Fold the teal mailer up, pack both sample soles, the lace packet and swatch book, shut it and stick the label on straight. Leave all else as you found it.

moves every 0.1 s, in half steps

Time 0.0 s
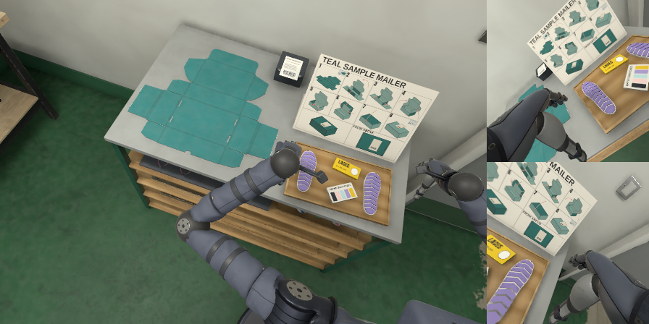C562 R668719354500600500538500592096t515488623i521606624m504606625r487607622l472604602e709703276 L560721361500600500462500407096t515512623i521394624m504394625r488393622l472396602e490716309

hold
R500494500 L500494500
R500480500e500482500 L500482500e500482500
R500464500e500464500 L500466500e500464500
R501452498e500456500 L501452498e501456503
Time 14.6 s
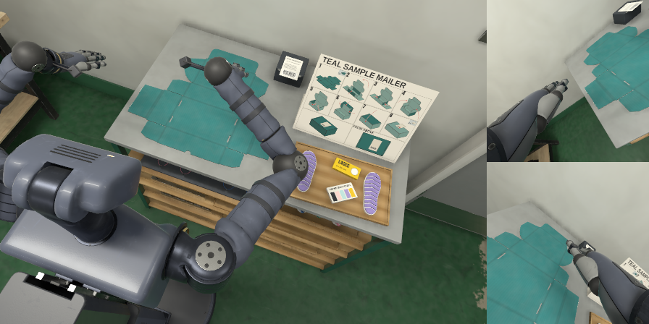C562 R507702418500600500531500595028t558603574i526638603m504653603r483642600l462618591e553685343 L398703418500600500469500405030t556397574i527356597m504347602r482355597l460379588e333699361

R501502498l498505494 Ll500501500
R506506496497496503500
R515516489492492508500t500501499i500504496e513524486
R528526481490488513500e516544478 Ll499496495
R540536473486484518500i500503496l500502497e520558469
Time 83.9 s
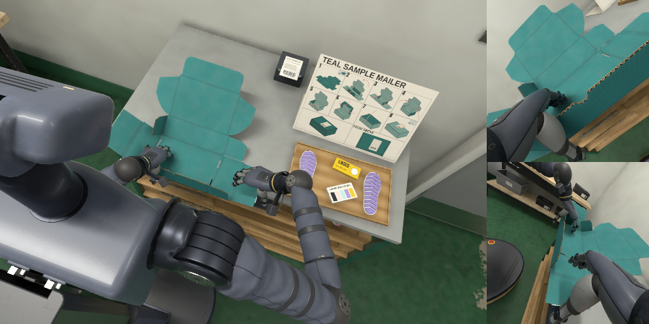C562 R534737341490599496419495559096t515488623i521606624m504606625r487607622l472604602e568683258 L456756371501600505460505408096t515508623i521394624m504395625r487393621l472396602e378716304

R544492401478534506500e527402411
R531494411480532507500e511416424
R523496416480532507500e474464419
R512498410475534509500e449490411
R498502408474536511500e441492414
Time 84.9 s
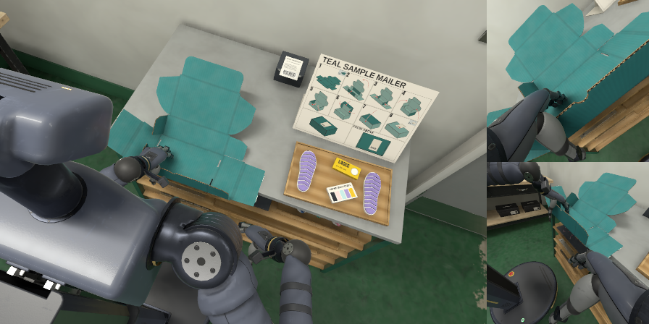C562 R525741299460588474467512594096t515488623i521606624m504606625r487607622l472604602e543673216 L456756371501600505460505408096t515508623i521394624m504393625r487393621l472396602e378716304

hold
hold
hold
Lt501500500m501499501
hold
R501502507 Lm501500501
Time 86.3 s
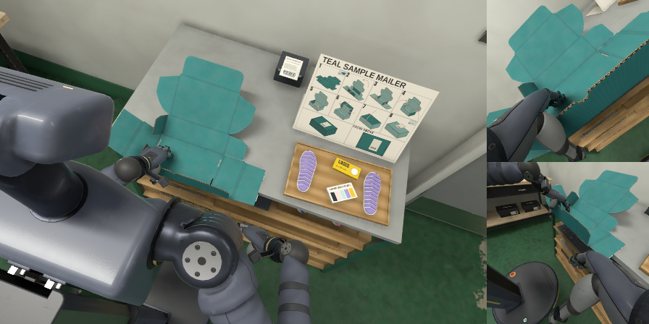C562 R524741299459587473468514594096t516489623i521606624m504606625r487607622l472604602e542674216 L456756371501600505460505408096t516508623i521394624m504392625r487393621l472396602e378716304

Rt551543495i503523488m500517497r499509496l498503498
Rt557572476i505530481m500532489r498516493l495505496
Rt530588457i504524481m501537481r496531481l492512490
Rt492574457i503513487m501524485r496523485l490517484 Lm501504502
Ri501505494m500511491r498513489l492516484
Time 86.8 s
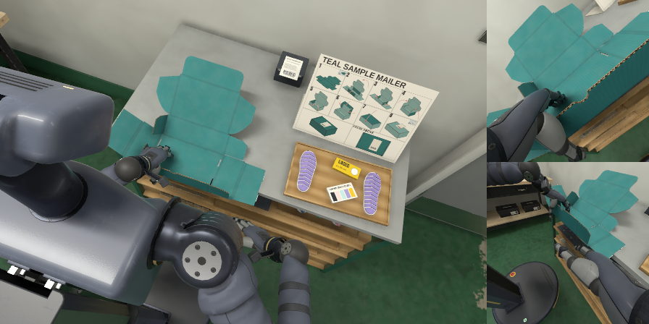C562 R524741299459587473468514594036t569593581i526640601m505648607r483638604l463617592e542674216 L456756371501600505460505408096t516508623i521394624m504392625r487393621l472396602e378716304

Rt483518490i501504495m500506494r499508492l496508491
hold
Rt495503499l499502497 Lm501505502
Ri500501499m500501499l499502497
hold
hold
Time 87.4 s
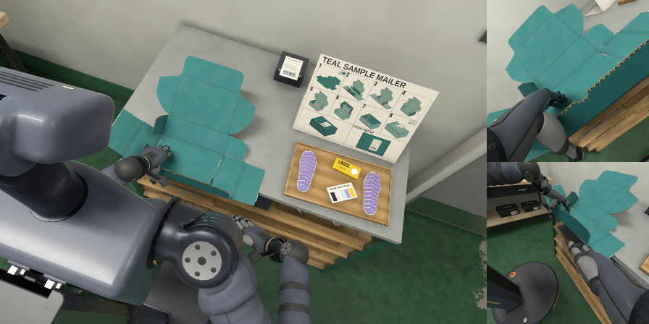C562 R524741299459587473468514594030t555604575i527643597m504654602r483645598l461620589e542674216 L456756371501600505460505408096t516508623i521394624m504392625r487393621l472396602e378716304

hold
Lm501506502
hold
Lm501506503
hold
Lm501506503
Lm501506502
hold
hold
Lm501506502
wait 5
Lm501507501
hold
hold
hold
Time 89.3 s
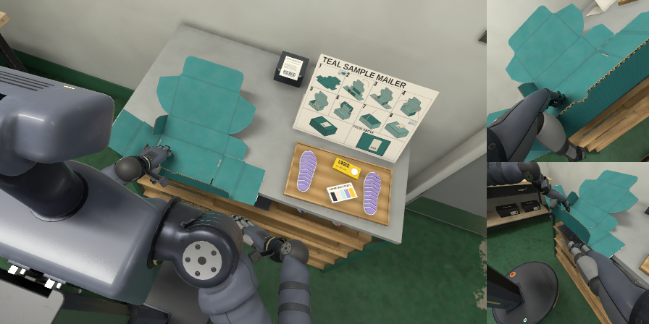C562 R524741299458587473468514594030t555604575i527643597m504654602r483645598l461620589e542674216 L456756372501600505460505408096t516508623i521394624m504393625r487393621l472396602e378716304

hold
hold
Lt499500500
hold
Lm500507502
Lm500507503
hold
hold
hold
hold
hold
Lt500500501m501507502
hold
Lt501500500
Lt501499500
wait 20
Lt499500500
hold
hold
hold
hold
hold
hold
hold
Lt501500500
hold
hold
hold
hold
hold
hold
hold
Lt499500500
hold
hold
hold
hold
hold
hold
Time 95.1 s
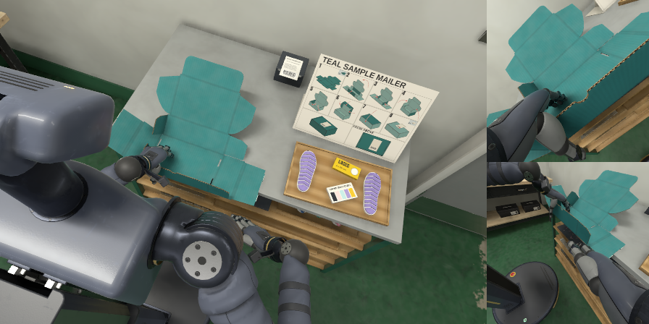C562 R524741299458587473468514594030t555604575i527643597m504654602r483645598l461620589e542674216 L456756372501600505460505408096t515508623i521394624m504394625r487393621l472396602e378716304

R477520538
R456536573
R458526578
R468512565
R485504555 Lt500499500
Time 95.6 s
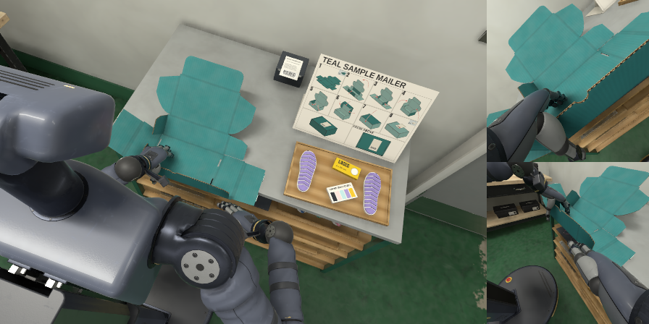C562 R515747313459587472468514594030t555604575i527643597m504654602r483645598l461620589e545686228 L456756372501600505460505408096t515509623i521394624m504394625r487393621l472396602e378716304

R504500552500500500500
R518500554498498504500
R521502557496498505500e515532556
R513502560494498504500
R500498561492496503500 Lt501500500
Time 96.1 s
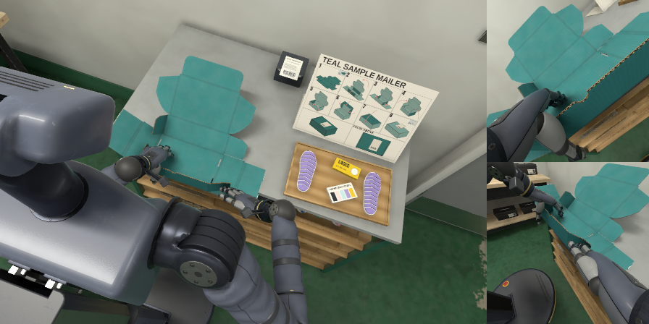C562 R518747328457585469466516592029t555604575i527643597m505652603r483645598l461620589e549694243 L456756372501600505460505408096t515508623i521394624m504393625r487393621l472396602e378716304

R489496561488492503500m499501498
R479496560485490504500
R468494554481486505500m499502497 Lm500507501
R460492544477482503500m500501499
R453488534473482502500 Lt499500500
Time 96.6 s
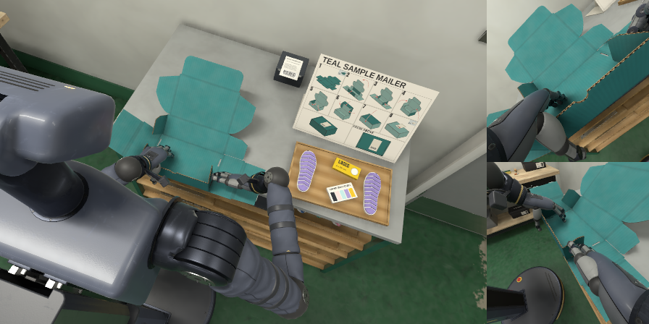C562 R511745341459577451454529584029t555604575i526643597m504654601r483645598l461620589e551702267 L456756372501600505460505408096t516508623i521394624m504393625r487393621l472396602e378716304

R449482524469482502500m500500501
R450478509465480500500
R455478498466482498500m500499501 Lm501507502
R473486497477488497500i502501500 Lm501507503
R496498500496498500500
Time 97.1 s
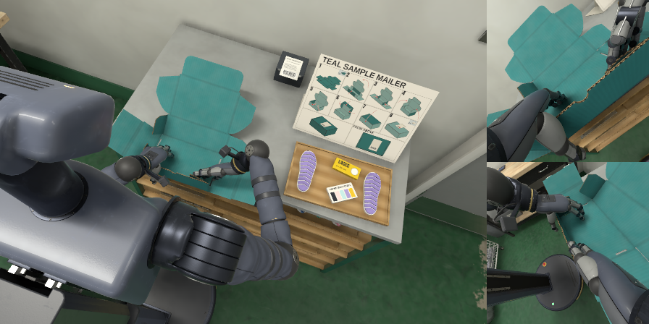C562 R500739342469559426443551564030t555604575i526644596m504653602r483645598l461620589e548705286 L456756372501600505460505408096t516508623i521394624m504393624r487393621l472396602e378716304

R531516504524512504500
R563530501547524503500i501501499 L497518497m500508503
R587524480547526503500i501500500e522478377
R597508467534524506500i500500499
R598494483516516513500i499500500
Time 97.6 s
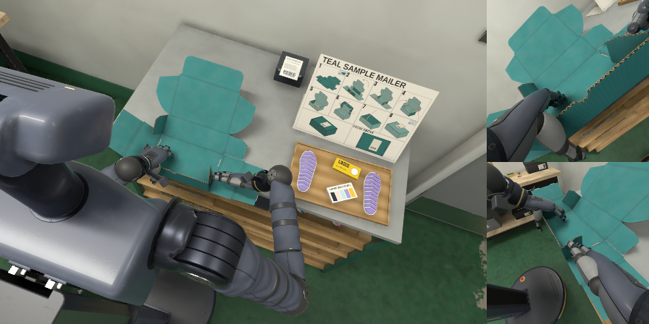C562 R516744340455577454456525586030t555604575i528645596m504653602r483645598l461620589e553700263 L456756372501600505460505408096t516508623i521394624m504393625r487393621l472396602e378716304

R597486511501504518500i499499501 Lm501508502
R599488544494498519500
R594496566490496519500
R583500581490496518500
R571502589492496514500
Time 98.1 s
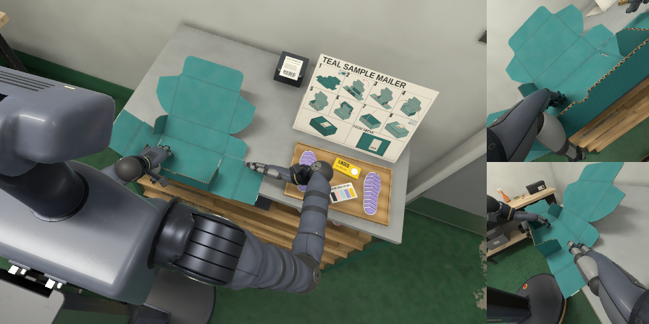C562 R541741351442565452452520585030t555604575i527644597m504653602r483645598l461620589e559697281 L456756372501600505460505408096t516508623i521394624m504393625r487393621l472396602e378716304

R547506588491498511500 Lm501508502
R526510581492500508500
R513512577493500506500
R481514564494500504500
R445518548
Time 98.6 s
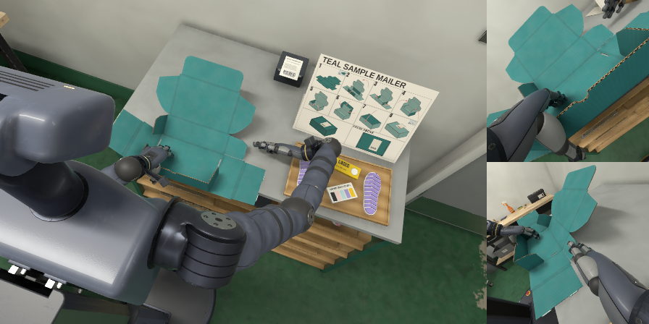C562 R546743372437556447449521583030t555604575i527644597m504653602r483645598l461620589e555690313 L456756372501600505460505408096t516508623i521394624m504394625r487393621l472396602e378716304

R450518526 Lm500508502
R479508508
hold
hold
hold
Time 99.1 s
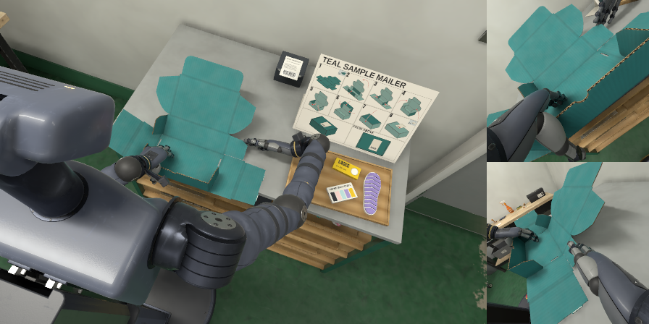C562 R540745375437557447449521583030t555604575i527644597m504653602r483645598l461620589e552692314 L456756372501600505460505408096t515508623i521394624m504394625r487393621l472396602e378716304

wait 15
Lm501507502
hold
hold
hold
hold
hold
Lm500508502
hold
hold
Lt501500500
hold
hold
hold
Lt500499500
Lt499499500
hold
hold
hold
Lm500507502
hold
hold
hold
R488522493
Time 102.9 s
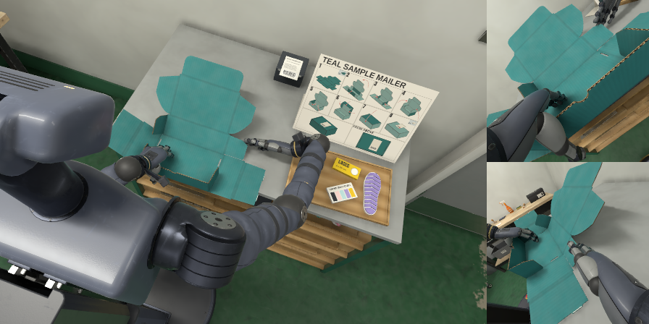C562 R540745375437557447449521583030t555604575i527644597m504653602r483645598l461620589e552692314 L456756372501600505460505408096t516508623i521394624m504394625r487393621l472396602e378716304

R477538482
R479520474501498498500
R486492468
R487472464500498496500i499500500l498502498
R487460464501496492500
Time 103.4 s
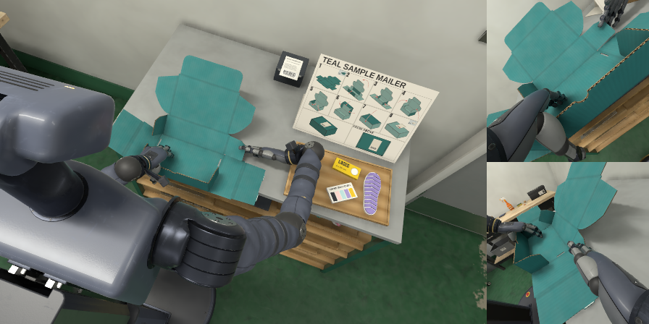C562 R535746368439559447449521583030t555604575i527644597m503654602r483645598l460621588e552698302 L456756372501600505460505409096t516508623i521394624m504394625r487393621l472396602e378716304

R477462466500498489500m502500501
R464470472501500487500l500502497
R454478476501500487500l500501499
R450484481501502487500l500499500
R446490488501504487500l500499501
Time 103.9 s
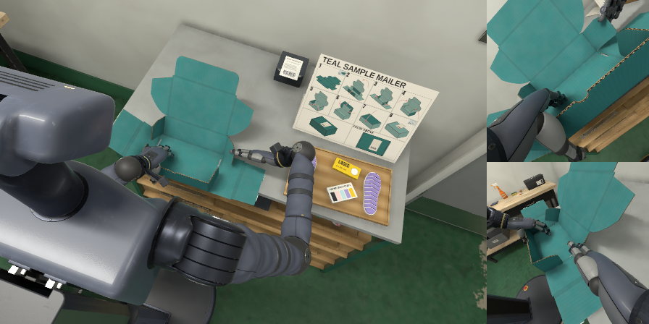C562 R526738360447567449453526584030t555604575i528643597m503654601r483645598l460623585e554700287 L456756372501600505460505409096t516508623i521394624m504394625r487393621l472396602e378716304

R444494494500506489500m504499501
R442498499499512491500i497500500m506499501
R442502504499516493500m506499501
R442506508496518494500i495501499 Lm501508502
R444508515496518494500m509498502
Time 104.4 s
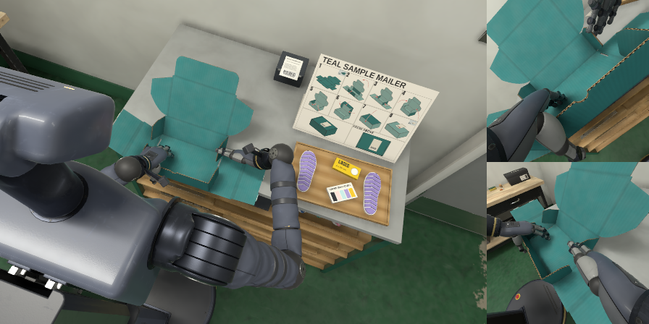C562 R511737359447573457468529590029t555604575i532642598m498653602r483645598l460623585e551704280 L456756372501600505460505408096t516508623i521394624m504393625r487393621l472396602e378716304

R447512523496520494500i492502498m509500499
R451512527497522492500i497501499m507501497
R453514530495524491500i501500500m505502496
R454516532495526491500m503503494
R458518532494526493500m501504493
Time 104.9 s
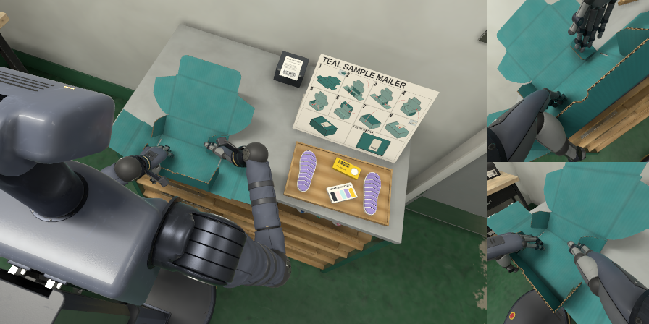C562 R498740366444576466489534593028t555604575i526644596m509650606r483645598l460623585e542709282 L456756372501600505460505408096t516508623i521394624m504393625r487393621l472396602e378716304

R466518529496524494500m501504493
R481512518497514497500m500504493
R501502503500500500500m500505492 Lm500508503
R539486475504476506500m499501498
R575474452507456514500m498500501
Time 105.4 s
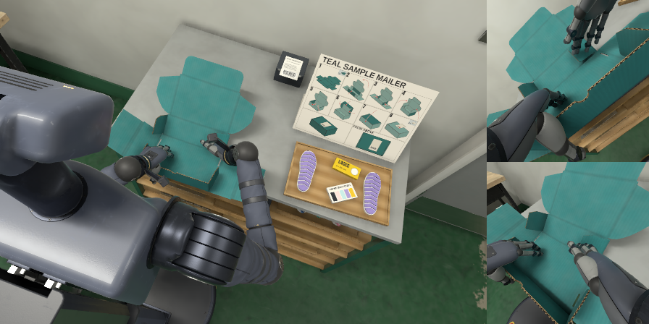C562 R495741368443576468495535593031t555604575i527644597m510657595r483645598l460623585e541709283 L456756372501600505460505408096t516508623i521394624m504393626r487393621l472396602e378716304

R596478454506450518500m498499503
R606486467506450518500m495498504
R613490470513452516500m496498505 Lt501500500
R610488471523454517500m497498504
R570480489534460528500
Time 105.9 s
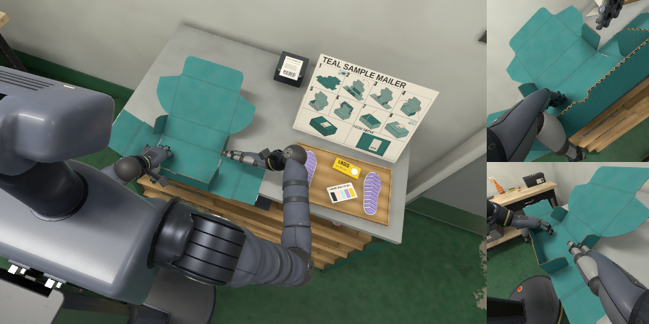C562 R524737356451573453449520584030t555604575i527644597m505655601r483645598l460623585e557699281 L456756372502600505460505409096t516508623i521394624m504394626r487393621l472396602e378716304

R521472518537468540500 Lm500508501
R472476555531482546500
R441484583521496544500 Lt499500500
R428498591510508539500 Lm501509502
R427508589501518533500
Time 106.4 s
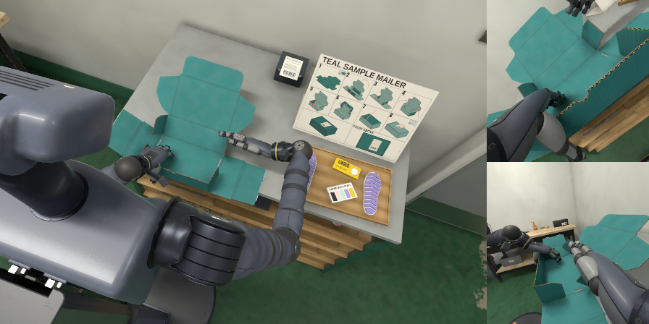C562 R516731371429560464441476577030t555604575i527644597m504653602r483645598l460623585e547703296 L456756372501600505460505409096t516508623i521394624m504394625r487393621l472396602e378716304

R429520585493526525500
R434528578488528519500
R456530542490520509500
R480526500
R493524480
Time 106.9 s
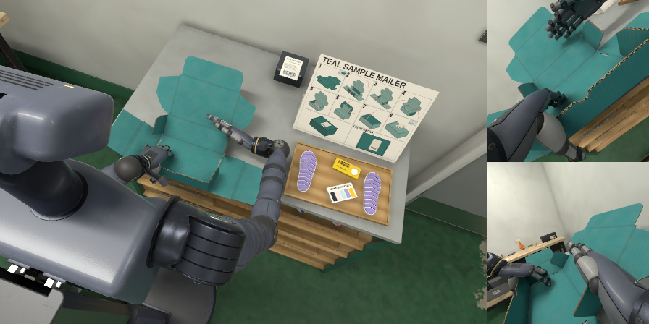C562 R501736385415547474459474587030t555604575i527644597m504653602r483645598l460623585e536708303 L456756372501600505460505408096t516508623i521394624m504394625r487393621l472396602e378716304

R495522476503500499500
R497520477510496496500 Lm500509503
R498518475519492491500
R499518476527490488500
R500520474530488487500
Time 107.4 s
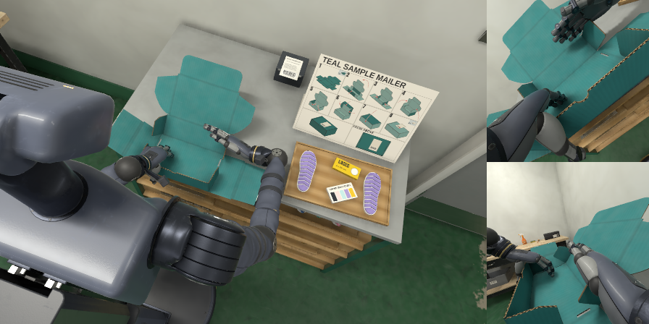C562 R501741379419554477454466582030t555604575i527644597m504653602r483645598l460623585e535710297 L456756372501600505460505408096t516508623i521394624m504394625r487393621l472396602e378716304

R500520474531488487500
R499522476531488487500
R500524478533488488500
R502526481533488488500l500499501
R503526484533490490500
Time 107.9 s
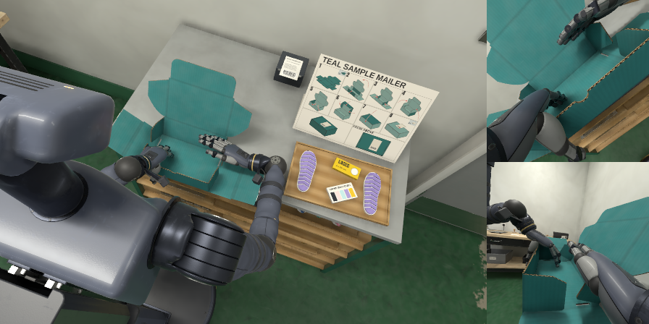C562 R501748372430570490439448560030t555604575i527644597m504653602r483645598l460623585e535711291 L456756372501600505460505408096t516508623i521394624m504394625r487393621l472396602e378716304

R502528486533490490500
R501530487530490491500
R500532489527490492500
R501534492524492495500
R500534496519494495500
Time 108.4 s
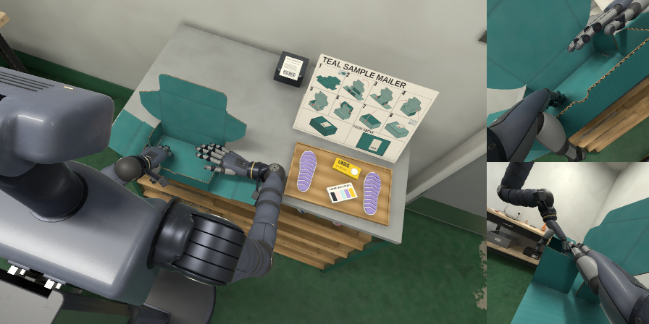C562 R502755369436577506430439537030t555604575i527644597m504653602r483645598l461623584e533712289 L456756372501600505460505409096t516508623i521394624m504393626r487393621l472396602e378716304

R499526497510496498500l499499501 Lm501509502
Lt500500501
Lt500503501
Rt503498502l499498502 Lt500504500
hold
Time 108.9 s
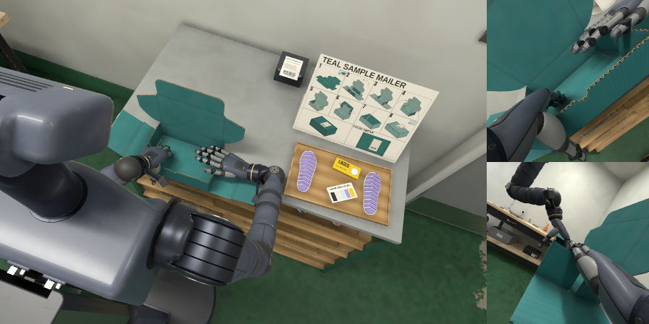C562 R502756369437577510429437532028t554605573i527644597m504653602r483645598l461623585e533712288 L456756372501600505460505408096t515512623i521394624m504393625r487393621l472396602e378716304

Rt504498502 Lm500509502
Rl499498503
Rt503497502
Rl498498502
hold
hold
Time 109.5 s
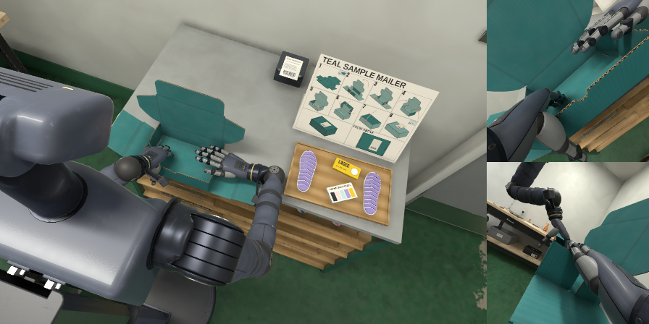C562 R502756369437577510429438532029t555604574i527644597m504653602r483645598l460622586e533712288 L456756372501600505460505408096t516512623i521394624m504393625r487393621l472396602e378716304

Rt505497502l499499501
Lm500509501
hold
Rt504497503
hold
Rt501498503
Rt500499502l500499501 Lm499510503
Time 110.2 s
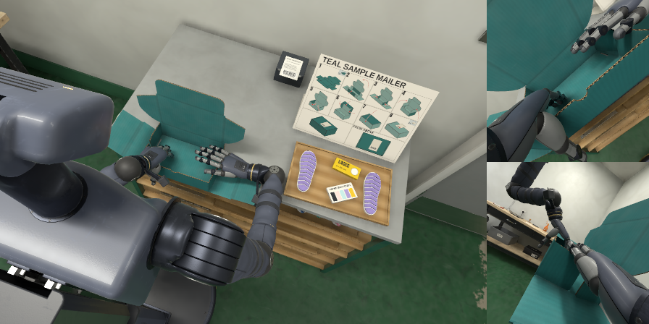C562 R502756369437577510429437532030t558603575i527644597m504653602r483645598l460622585e533712288 L456756372501600504460505408096t516512623i521394624m504393624r487393621l472396602e378716304

hold
hold
Rt502498502l500499502
Rt503498502 Lm500510503
hold
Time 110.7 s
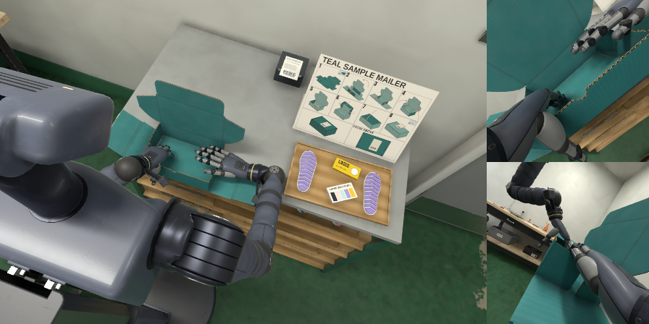C562 R502756369437577510429437531030t556604575i527644597m504653602r483645598l461624585e533712288 L456756372501600505460505409096t516512623i521394624m504393625r487393621l472396602e378716304

Rl499499502
Rt502498502l499498502
Rt502498501l499497504
Rl498498502
Rt502499501
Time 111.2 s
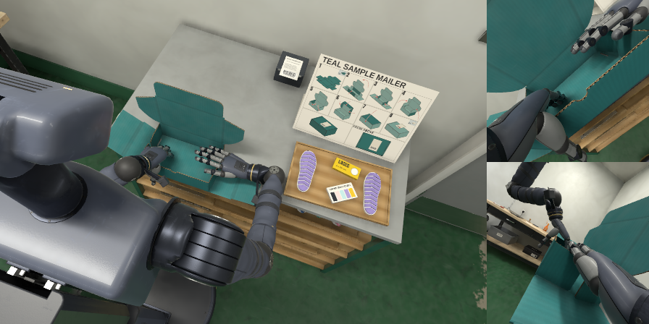C562 R502756369437577511428437531030t555604575i527644597m504653602r483645598l461622586e533712288 L456756372501600505460505409096t516512623i521394624m504393625r487393621l472396602e378716304

R499516502
Rl499498502
Rl499498501
Rl498500500
Rl498500500 Lm500511502
hold
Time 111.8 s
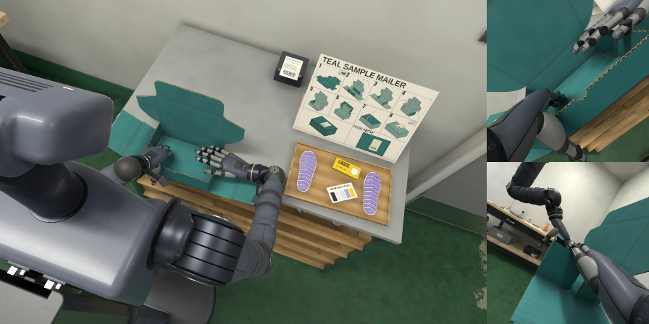C562 R502756369437577510429437531030t556604574i527644597m504653602r483645598l459624584e533712288 L456756372501600505460505409096t516512623i521394624m504394625r487393621l472396602e378716304

hold
Rl499498502
Rl499499501
Rl499498501
Rt501499502l500498502
Lm500510502
Rt502498501
Rl499498503
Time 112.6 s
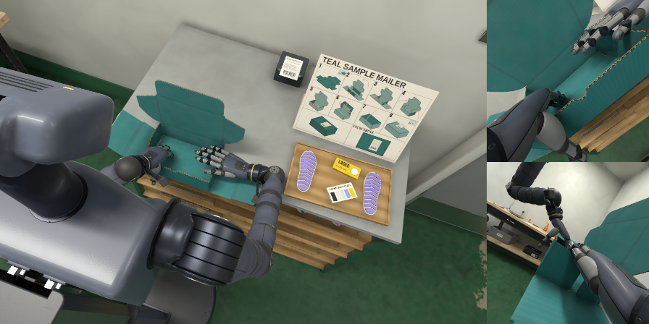C562 R502757369437577510429438531030t555604575i527644597m504653602r483645598l460623585e533712288 L456756372501600505460505409096t516512623i521394624m504394625r487393621l472396602e378716304

Rt502498501
Rt500499502l499498502
Rt501499501
hold
Rt501499502
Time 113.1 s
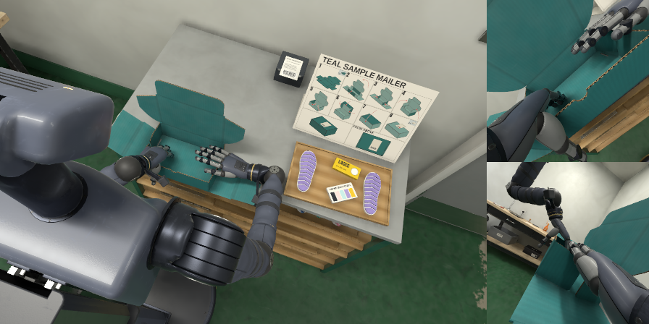C562 R502756369437577510429438531029t554604574i527644597m504653602r483645598l460622585e533712288 L456756372501600505460505409096t516512623i521394624m504394625r487393621l472396602e378716304

hold
Rt502498502
Rt503498501
hold
hold
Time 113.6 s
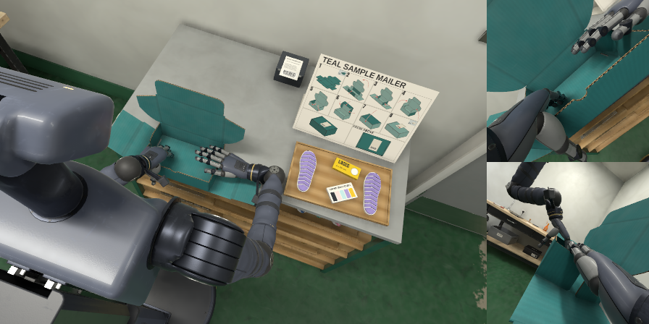C562 R502757369437577510429438531029t555604575i527644597m504653602r483645598l460622585e533712288 L456756372501600505460505409096t516512623i521394624m504394625r487393621l472396602e378716304

Rt503498501
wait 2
Rt502499501
Rt504498501
Rt502499501
Rt502498501 Lm500509502
hold
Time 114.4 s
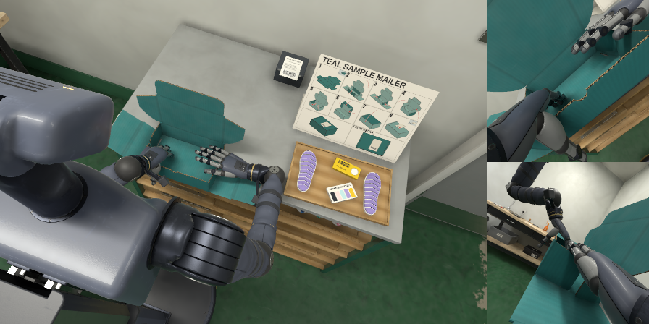C562 R502757369437577510429438531029t556604574i527644597m504653602r483645598l460622585e533712288 L456756372501600505460505409096t516512623i521394624m504394625r487393621l472396602e378716304

hold
Rt503498502
Rt505497502
Rl500499502
Rt501498502
hold
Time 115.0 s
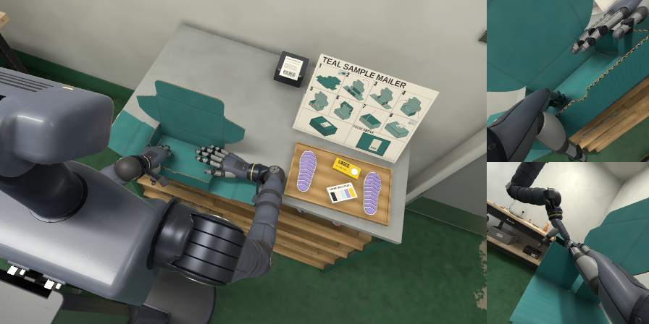C562 R502756369437577510429437531030t557603574i527644597m504653602r483645598l461624585e533712289 L456756372501600505460505409096t516512623i521394624m504394625r487393621l472396602e378716304

hold
Rt500499502l499497503
Rl499497504
Rt502499502
Rt501499502l498499501
Rt502498501
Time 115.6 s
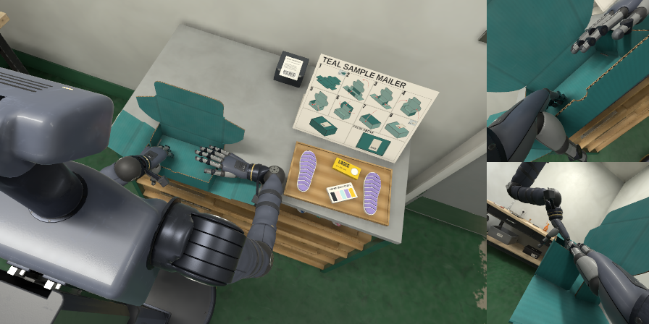C562 R502756369437577511428437531030t556604575i527644597m504653602r483645598l461622586e533712288 L456756372501600505460505409096t516512623i521394624m504393625r487393621l472396602e378716304

Rl498497502 Lm500510502
Rl499498502
Rt502499501l499499500
Rt503498502
Rl499500500
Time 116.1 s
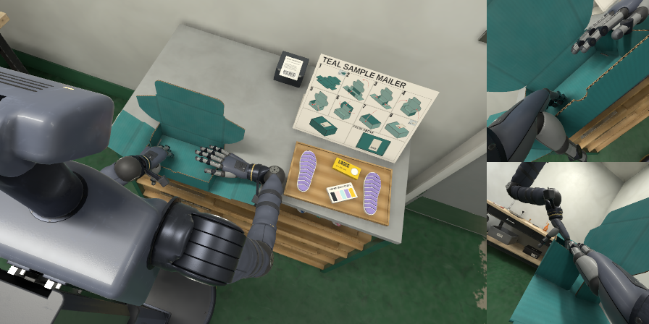C562 R502757369437577510429438532029t555604574i527644597m504653602r483645598l460622585e533712288 L456756372501600505460505409096t516512623i521394624m504394625r487393621l472396602e378716304

R497514501t500499502l499498502
Rl499498502
Rt499499502l499499502
Rt499499502l500498502 L497516497t499492501i500506501m500509501r500504500l500502501
Rt499499502l500499502 L498498495490498504500t499483501i500517501m500514500r500512500l500509505
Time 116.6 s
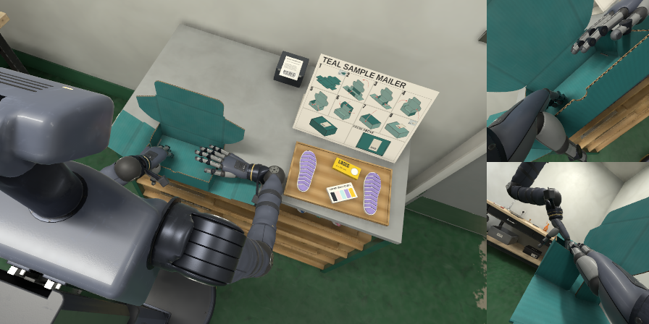C562 R502756369437577510429437531029t553604575i527644597m504653602r483645598l460623585e533712288 L456756372501600504460505409096t515510623i521396624m504393625r488394621l472397603e378716304

Rt498500502l500499501 L499472493t500484501i500516501m500513500r500512500l500510505
Rl499499501 L501434498496502500500t500487500i500513500m500512500r500512500l500511504
Rt499500501 L500404504500508500500t500487500i500513500m500512500r500512500l500512502e503502529
Rt501499500l498499501 L499400506503518499500t500486500i500513500m500512500r500512500l500511501
L497410512505526498500t500487500i500512500m500512500r500512500l500512500
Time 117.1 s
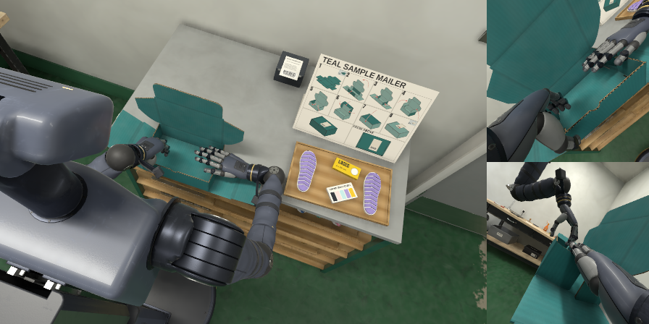C562 R502756369437577511428437531029t551605575i527644597m504653602r483645598l461622586e533712288 L456740371501600503457503410057t515488624i521419625m504413625r488413621l472415609e378716309

Rt503498500 L488430519508536492500i500505500m500512500r500512500l500505500
Rt501499501l497499500 L475448524509544489500t500498500i500504500m500506500r500505500l500505500
Rt500500501l497499500 L461460531513552484500t500499500m500505500r500505500l500503500
Rl497499500 L449468537515558480500t500499500m499500500
Rt498500501l498499499 L443476537513556479500t501489498i500506499m500503499
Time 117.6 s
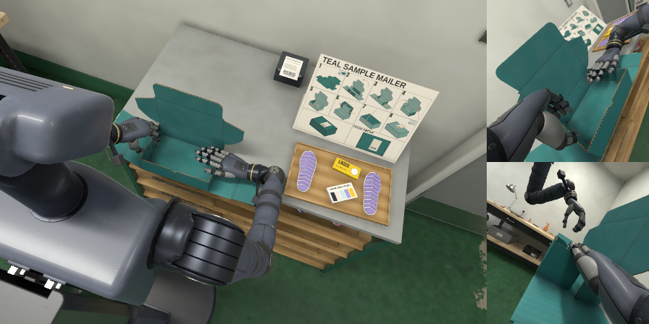C562 R502756369437577511428437531028t551605575i527644597m504653602r483645598l460623586e533712288 L448723377515598511422519440036t515479624i521428625m504427625r488427622l472425609e354706324

Rt500499500l498499499 L443482537511552479500t500498500i500501500m500501500
Rl498499498 L448488534510544481500t501491498i500505499m500504499
Rt502499500l498500498 L455494533507532483500t499505501i500497501m500501501e421378553
Rt503499501l498501496 L460500528503524488500e446396544
Rt502499502l499499499 L458502528502522490500e468428523
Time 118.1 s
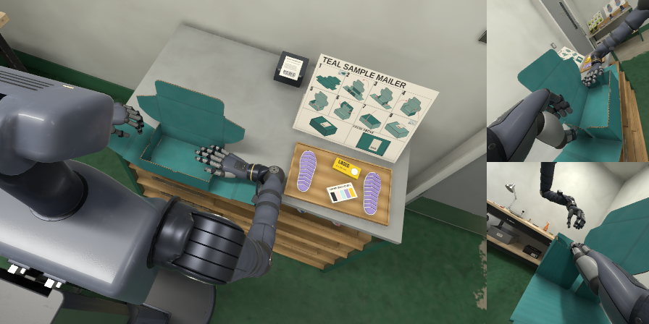C562 R502757369437577510429438532028t551605573i527644597m504653602r483645598l459624582e533712288 L435719385534593510410536475031t515475624i521430626m504429625r488428622l472426609e327674338

Rl499499500 L451506529503522488500e484474496
Rl500499501 L438510532501526487500t500501500e498518473
R498510499496500500500l500499501 L432510536501530487500
L424514540500530485500
Rl501499502 L412524543499532482500
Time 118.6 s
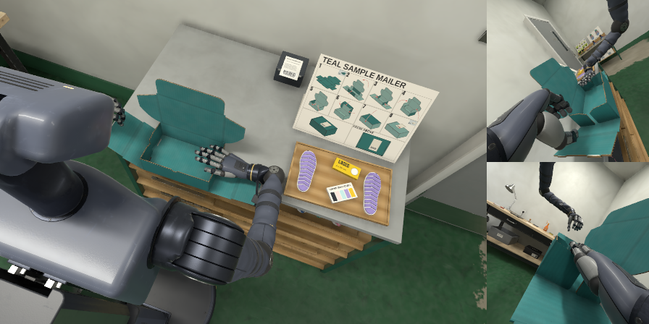C562 R502757369437577510429438532028t551606574i527644597m504653602r483645598l459623582e533712288 L418721394547588502412547498034t515478624i521429626m504429626r488428622l472426609e327676335

Rl501499503 L409534544499532482500
L431548534499522482500
L457568519496510483500
R500512500l500499503 L473600506496504485500
Rt500498502l500498503 L485608500497502488500e556550517
